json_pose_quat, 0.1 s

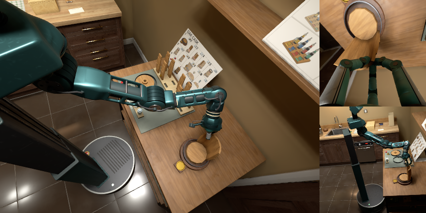R 474 -474 202, 16 -31 -94, 93 35 4, 4, tips 0 -16 152, 7 4 148, -6 4 148. Base. Camera 34 -405 925, 43 26 -86, 68 -72 12
{"arm": {"position": [0.474, -0.474, 0.202], "rotation": [0.154, 0.562, 0.808, -0.082], "gripper": 0.004, "thumb": [0.000, -0.016, 0.152], "index": [0.007, 0.004, 0.148], "middle": [-0.006, 0.004, 0.148]}, "base": [0.000, 0.000, 0.000]}

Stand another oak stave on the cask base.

{"arm": {"position": [0.474, -0.474, 0.200], "gripper": 0.000, "thumb": [0.000, -0.016, 0.153], "index": [0.006, 0.004, 0.148], "middle": [-0.005, 0.004, 0.148]}}
